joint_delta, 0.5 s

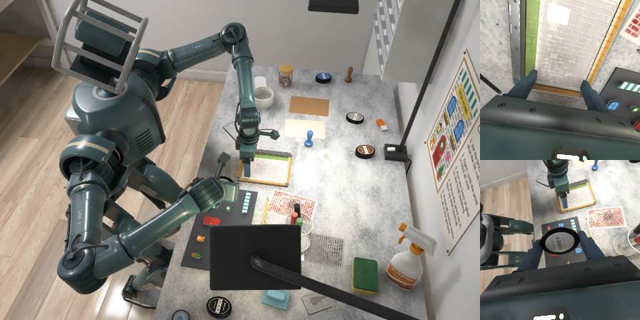R joints 103 70 -87 113 -47 71 -48, 392 -177 213, -1 70 -71, 100 0 0, 69. L joints 109 26 -119 106 -79 66 75, 421 87 27, 1 0 -100, 1 -100 0, 85. Torso joints 271. Base. Camera 590 -864 1086, -14 67 -73, 98 19 -2

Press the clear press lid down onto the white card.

R500497500497501501500493 L488497491498487488503450 T499 B500500500
